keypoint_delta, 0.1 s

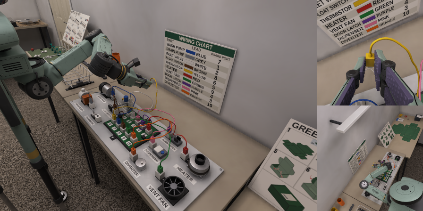R -48 397 764, 63 56 54, 43 34 -84, 15. Base. Camera 1450, 2 57 82, 100 -3 0

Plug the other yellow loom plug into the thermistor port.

R484504493508500491500485516
